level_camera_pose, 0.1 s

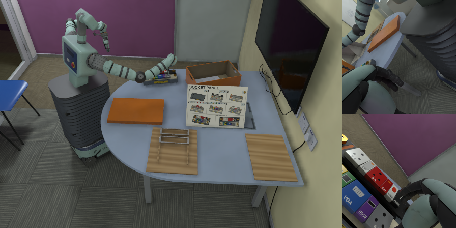R -5 1317 1937, 0 100 1, -16 -1 99, 66, tips 13 0 105, 20 79 105, 5 79 106. L -567 1289 2236, 0 100 0, -48 0 88, 54, tips 13 -6 104, 20 -72 106, 5 -73 105. Base. Camera 1419, 1 68 73, 100 -2 0
R499829734500600501484499599066t500500500i500500500m500500500 L358822809500600500452500588054t500500500i500500500m500500500 B500500500

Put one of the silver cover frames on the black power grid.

L358822809500600500452500588053t500501500 B497499500
